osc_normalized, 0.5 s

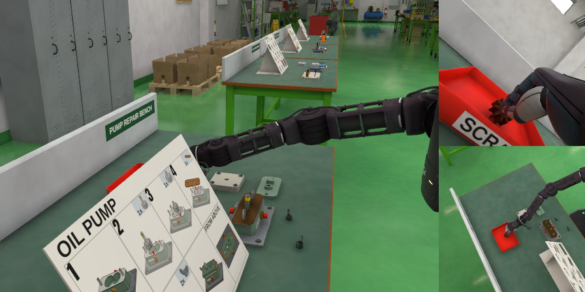R 791 -143 899, 62 3 -78, 78 3 62, 0, tips 12 32 104, 17 40 105, 3 49 106, -11 39 102, -23 40 92. Base. Camera 353 841 1375, 23 -91 -34, -97 -25 1

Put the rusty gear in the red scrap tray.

[-0.054, 0.000, 0.107, 0.000, 0.000, 0.000, 0.75, 0.010, -0.114, 0.032, 0.002, 0.047, 0.006, -0.007, 0.106, 0.035, 0.000, 0.038, 0.000, -0.001, 0.025, 0.000, 0.000, 0.000, 0.000]
